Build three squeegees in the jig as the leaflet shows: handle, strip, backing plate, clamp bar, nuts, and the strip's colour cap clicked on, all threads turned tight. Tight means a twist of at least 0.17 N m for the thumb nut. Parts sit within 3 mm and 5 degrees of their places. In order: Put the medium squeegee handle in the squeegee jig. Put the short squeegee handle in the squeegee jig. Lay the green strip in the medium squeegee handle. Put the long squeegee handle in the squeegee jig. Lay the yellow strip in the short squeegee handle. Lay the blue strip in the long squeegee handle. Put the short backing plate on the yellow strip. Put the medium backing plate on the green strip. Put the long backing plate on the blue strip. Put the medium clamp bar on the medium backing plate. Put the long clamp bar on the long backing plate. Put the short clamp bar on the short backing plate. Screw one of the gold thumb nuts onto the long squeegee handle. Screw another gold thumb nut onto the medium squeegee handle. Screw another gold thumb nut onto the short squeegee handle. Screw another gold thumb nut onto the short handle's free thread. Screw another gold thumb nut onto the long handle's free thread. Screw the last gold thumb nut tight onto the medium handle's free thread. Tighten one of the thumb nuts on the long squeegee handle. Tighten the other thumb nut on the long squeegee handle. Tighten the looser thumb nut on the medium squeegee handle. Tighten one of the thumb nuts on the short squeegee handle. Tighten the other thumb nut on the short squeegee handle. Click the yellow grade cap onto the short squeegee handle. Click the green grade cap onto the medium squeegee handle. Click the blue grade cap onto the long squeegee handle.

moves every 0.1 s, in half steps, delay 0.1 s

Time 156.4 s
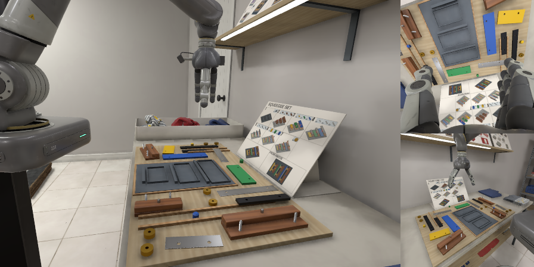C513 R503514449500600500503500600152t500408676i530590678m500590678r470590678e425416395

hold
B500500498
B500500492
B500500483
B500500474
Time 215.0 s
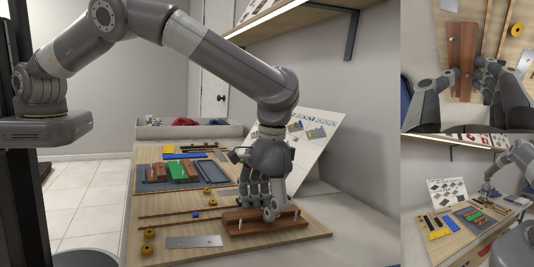C513 R540571366500600500474500596027t500473675i530523678m500523678r470523678e451463385

R488450541500524500500
R477474574500546500500e482448530
R472488594500556500500
R470494596498558501500
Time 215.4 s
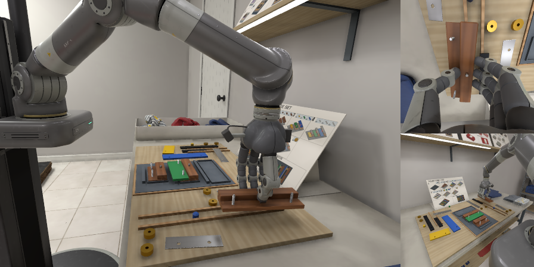C513 R537562375500600500493500600027t500473675i530523678m500523678r470523678e447454389

R470498596501558502500
R469500597501560502500
R469498597500560500500
R469496597500560500500
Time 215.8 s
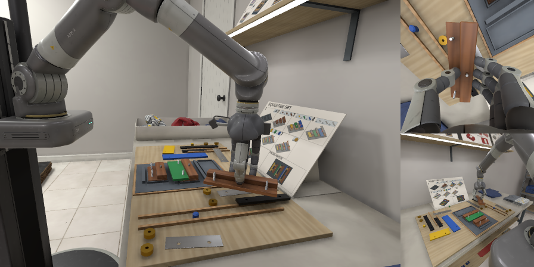C513 R530561396500600500537500593027t500473675i530523678m500523678r470523678e444444401

R469498597501560502500
R470498596501558502500
R470498596500558500500
R470498596500558500500
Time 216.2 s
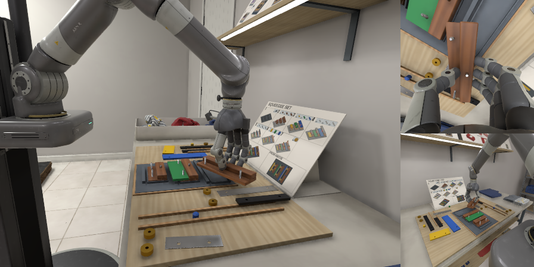C513 R523561418500600500575500567027t500473675i530523678m500523678r470523678e441437414

R471506590501554502500
R476514576501548502500
R487524547500530500500
R494528519500510500500
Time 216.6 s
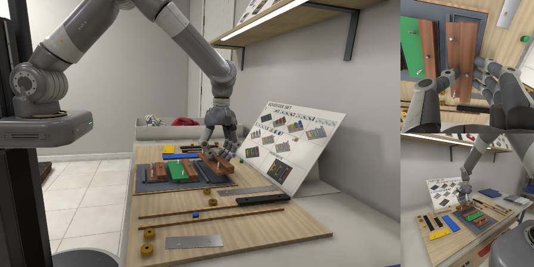C513 R517563438500600500595500531027t500473675i530523678m500523678r470523678e439434426

R498520501501502502500
R499506498
hold
hold
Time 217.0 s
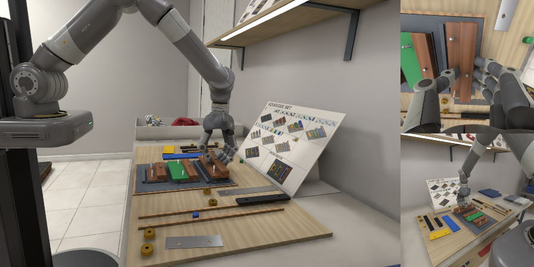C513 R516567440499600501597501526027t500473675i530523678m500523678r470523678e441436428

hold
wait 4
R500504500499500498500
R502508499
R502512499497500500500
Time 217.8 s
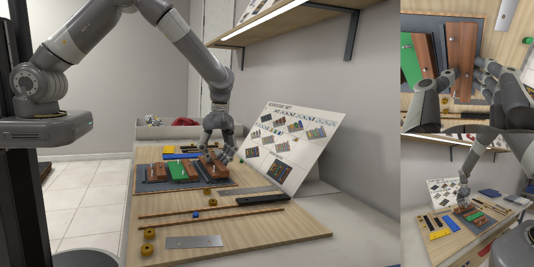C513 R516567440500600500597500526027t500473675i530523678m500523678r470523678e441436428

R500512497
R499510498
R499508498
R500508500
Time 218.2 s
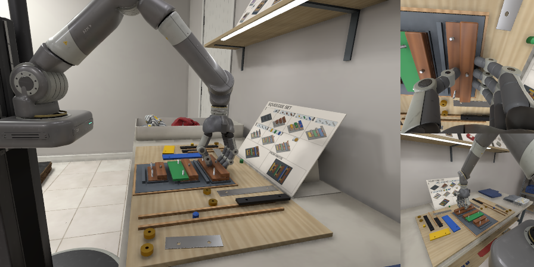C513 R516570440500600499597500526027t500473675i530523678m500523678r470523678e442437429

R500508500
hold
hold
R500502500t500511497i500495499m500494499r500495499
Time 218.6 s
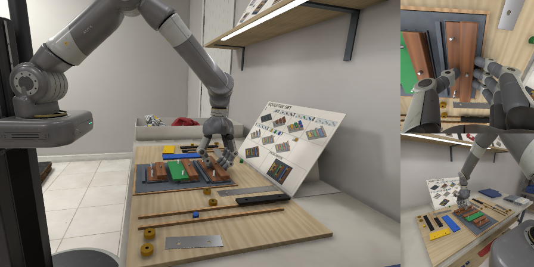C513 R516571440500600499597500526027t500473675i530523678m500523678r470523678e443438429

Rt500504499i500498499m500498499r500498499
Rt500499500i500501500m500501500r500501500
Rt500498500i500502500m500502500r500502500
Rt500497500i500503500m500503500r500503500
Rt500496500i500504500m500504500r500504500
Rt500495500i500504500r500504500
hold
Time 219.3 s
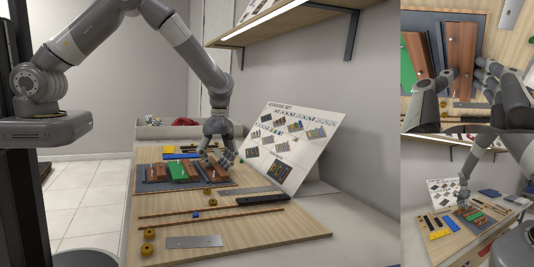C513 R517571440500600499597500526034t500470675i530527678m500527678r470527678e443438429

Rt500496500
hold
Rt500497501
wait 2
R500492500
R500482500
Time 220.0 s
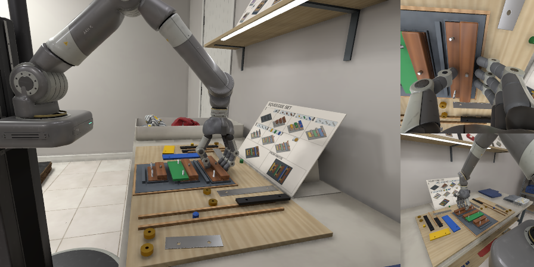C513 R517572440500600499597500526039t500466675i530529678m500528678r470529678e443438429

R500466500t500501500i500502500m500503500r500502500
R500458500t500502500
R500462500
R500476500
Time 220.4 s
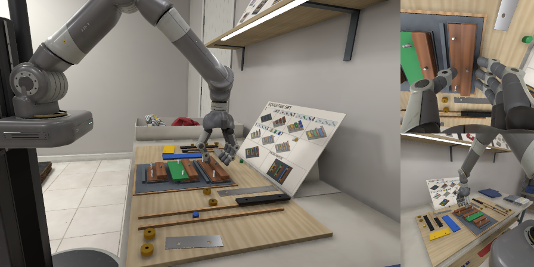C513 R517565440500600499597500526041t500465676i530530678m500530678r470530678e440435428

R502488499
hold
hold
hold
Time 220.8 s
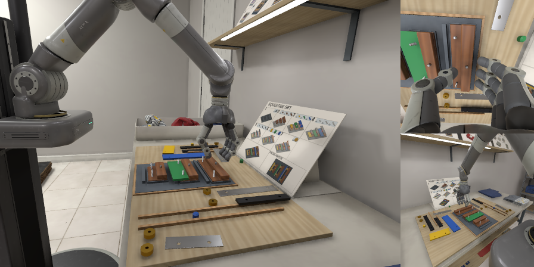C513 R517562439500600499597500526041t500467676i530531678m500531678r470531678e438433428

Rt500497501i500505501m500503500r500505501
Rt500483505i500521503m500517504r500520503
Rt500462505i500561498m500538504r500557500
Rt500449500i500577486m500549500r500572489
Rt500458497i500563481m500543496r500564480
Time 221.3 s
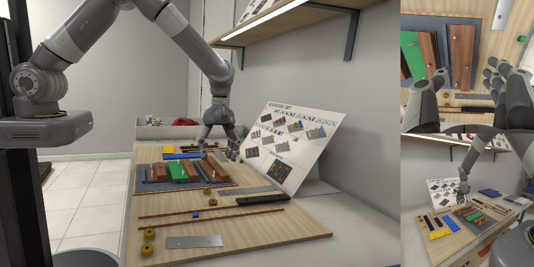C513 R517562440500600499597500526089t500444682i530570682m500557683r470568683e438433428

Rt500475496i500538479m500525495r500541478
Rt500486496r500521486
Rt500493497i500510492r500511492
Ri500505496r500505496
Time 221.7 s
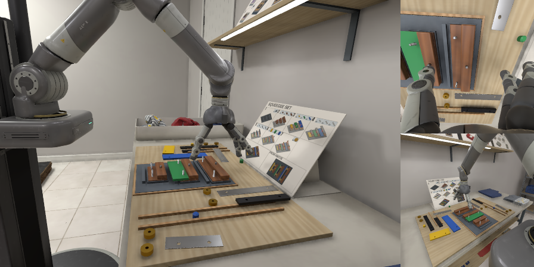C513 R517562440500600499597500526152t500411678i530621660m500590679r470622659e438433428

R497494502t500506499m500492500
R493482507t500510499m500488500
R477480526500502500500t500511499m500489499
R456490552500504500500t500509499m500490499
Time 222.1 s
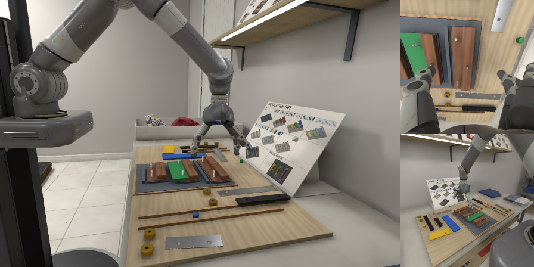C513 R515559441500600499597500526140t500417677i530625657m500580679r470625657e437432429

R451498558500504500500t500508500m500489500
R460500547500504500500t500507500m500488500
R469500535500504500500t500507500m500488500
R472500530t500507500m500488500
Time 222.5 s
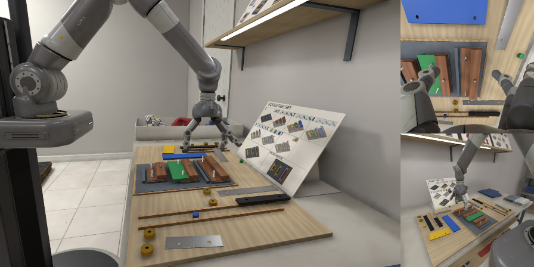C513 R506559452500600499597500522118t500426676i530625657m500567678r470625657e431428433

R471500531500502500500t500507500m500488500
R472500533501504502500t500508499m500488500
R473500532t500509500m500488500
R473500532500502500500t500509500m500488500
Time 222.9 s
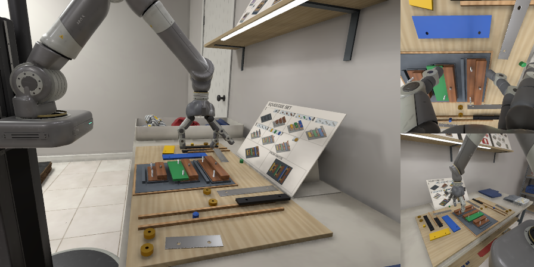C513 R499559459500600499598500520095t500434676i530625657m500552678r470625657e428426436

R472500533500502500500t500509500m500488500
R472498533500504500500t500510500m500488500
R472500530t500510500m500488500
R472500530500502500500t500509500m500490500
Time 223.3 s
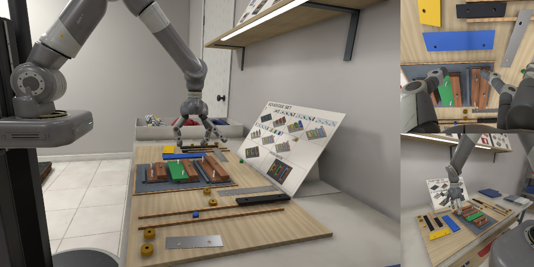C513 R493559466501600499598500518071t500444676i530625657m500538678r470625657e425424439

R472500533501502502500t500511500m500495500
R472500533501502502500t500512500m500497500
R473500532500504500500t500512500m500498500
R472500533t500512500
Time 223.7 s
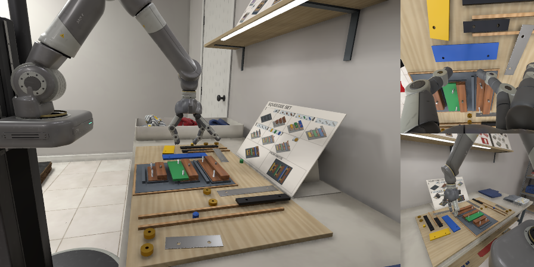C513 R487559473500600499599500516052t500456676i530625657m500531678r470625657e422423442

R471500531500502500500t500503499i500499501m500494499
R472500530502502499500t500512497i500497503m500480494r500497503
R473500532503504500500t500503500i500499500m500499500r500499500
R472500533t500512498i500498501m500490497r500498502
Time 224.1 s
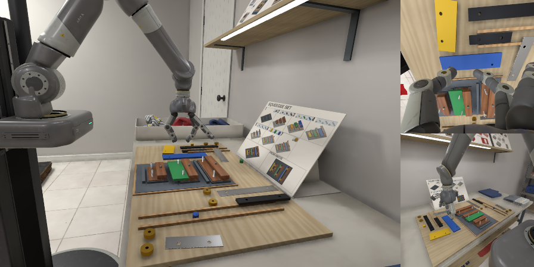C513 R481559480501600500599499514030t500466675i530623658m500519675r470624658e419421445

R472498533500502500500t500501501i500502498m500511503r500502498
R472498533500502500500
R472500533500502500500
R471502531500504500500r500503497
